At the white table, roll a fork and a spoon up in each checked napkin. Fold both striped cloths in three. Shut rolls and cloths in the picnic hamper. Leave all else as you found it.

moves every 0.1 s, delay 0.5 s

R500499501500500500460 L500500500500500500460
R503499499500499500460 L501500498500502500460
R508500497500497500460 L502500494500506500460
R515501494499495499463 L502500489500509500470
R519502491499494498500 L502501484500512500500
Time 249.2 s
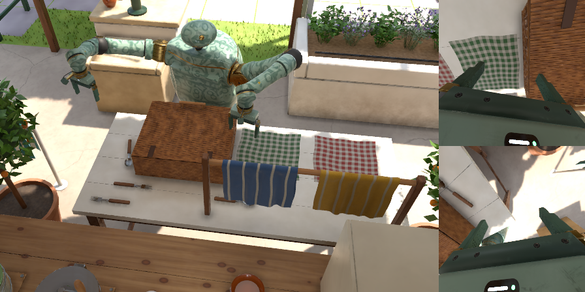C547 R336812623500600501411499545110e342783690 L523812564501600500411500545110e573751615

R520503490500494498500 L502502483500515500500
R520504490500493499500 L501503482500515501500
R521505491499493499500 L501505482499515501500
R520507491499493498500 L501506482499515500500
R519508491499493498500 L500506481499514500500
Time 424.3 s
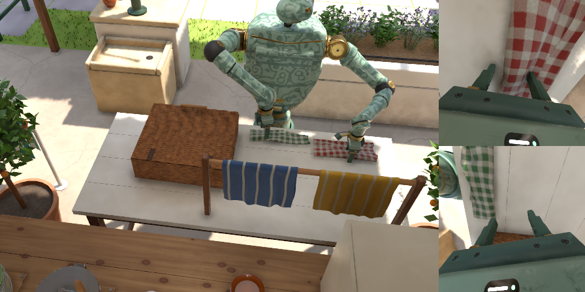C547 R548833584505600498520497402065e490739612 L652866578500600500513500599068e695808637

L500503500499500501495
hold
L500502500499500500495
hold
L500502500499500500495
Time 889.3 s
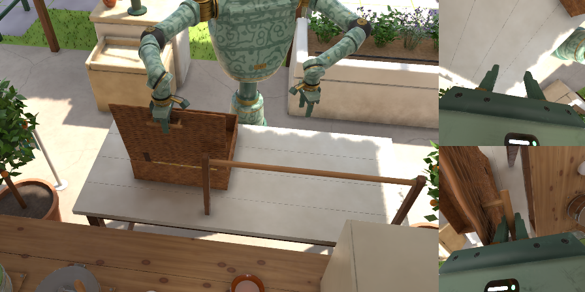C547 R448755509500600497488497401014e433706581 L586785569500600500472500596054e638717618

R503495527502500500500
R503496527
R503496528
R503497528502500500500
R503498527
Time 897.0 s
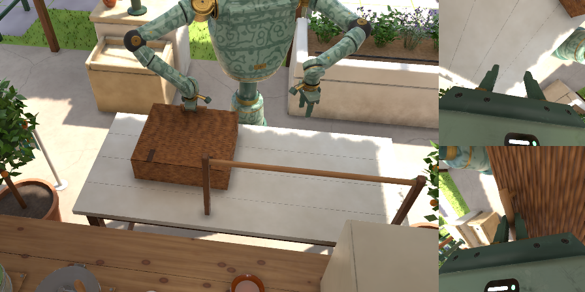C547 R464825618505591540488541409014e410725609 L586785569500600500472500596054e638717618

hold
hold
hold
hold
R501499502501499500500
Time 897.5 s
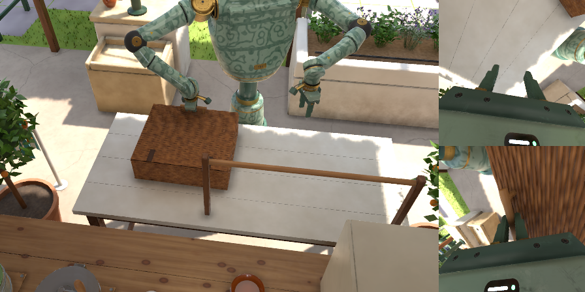C547 R464826618505591540487541409014e410726609 L586785569500600500472500596054e638717618

hold
R501500502
R501501502
R501502502
R500499501
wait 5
R501499502500499499522
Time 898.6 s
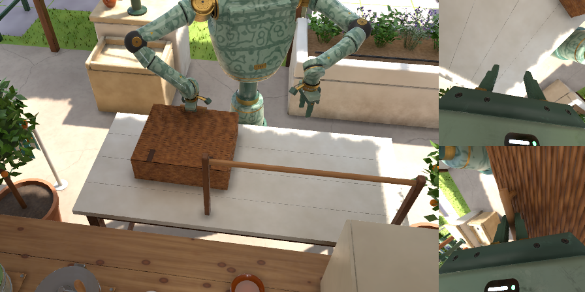C547 R464826618505591541487541410014e410726609 L586785569500600500472500596054e638717618

hold
hold
hold
hold
hold
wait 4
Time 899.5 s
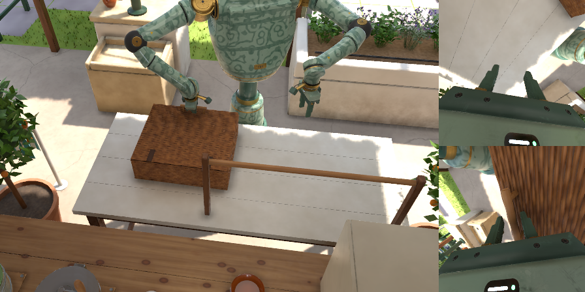C547 R465826618505591541488541410036e410726609 L586785569500600500472500596054e638717618

R500501500
hold
R500500500
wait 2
R500493497
R499486494500500501500
R498480492
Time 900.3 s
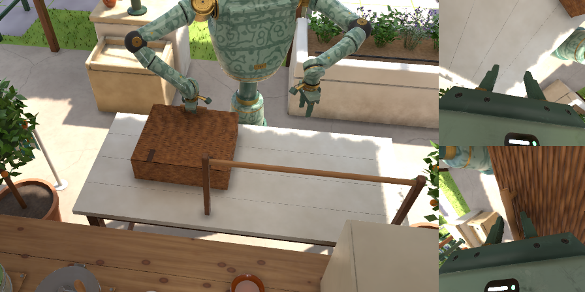C547 R465826618505591541488541410036e410726609 L586785569500600500472500596054e638717618

R498475490
R499473488498500501500
R498474488497500501500
R498474487495500500500
R498474487494500500500
R498474488494500501500
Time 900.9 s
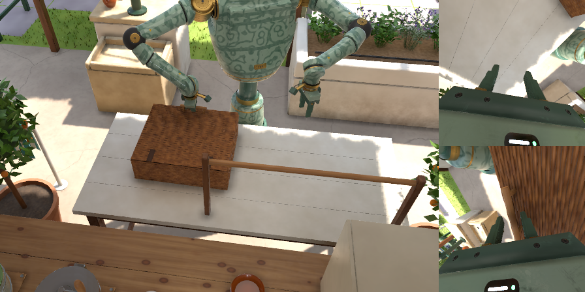C547 R464821616505591541488541410036e409723610 L586785569500600500472500596054e638717618

R499474488494500501500
R499475488495500501500
R498477489495500501500
R498483491496500500500
R499489495497499500500
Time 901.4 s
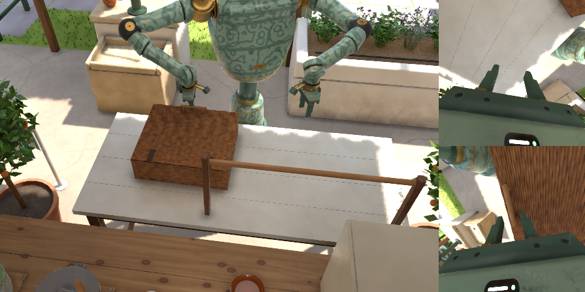C547 R463805608504594533487533407036e405716615 L586785569500600500472500596054e638717618

R500495498
hold
hold
hold
hold
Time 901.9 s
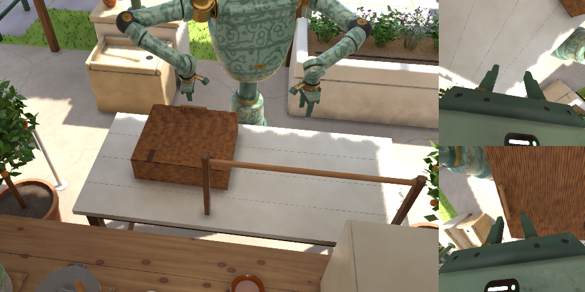C547 R463793602503597524487524404036e402711620 L586785569500600500472500596054e638717618

hold
hold
hold
hold
hold
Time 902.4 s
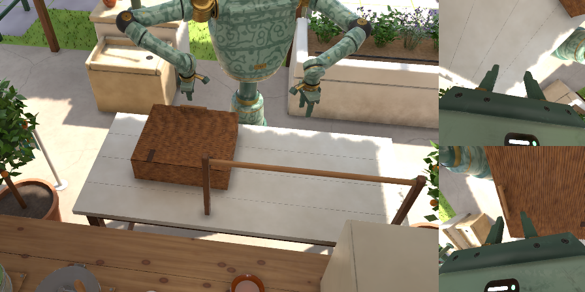C547 R463792601503597524488524404036e402710620 L586785569500600500472500596054e638717618

hold
R500499500
hold
hold
hold
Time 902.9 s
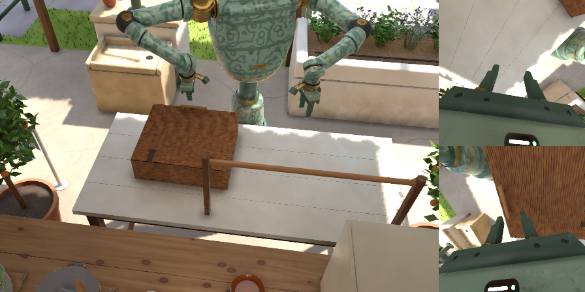C547 R463792601503597524488524404036e402710620 L586785569500600500472500596054e638717618

done
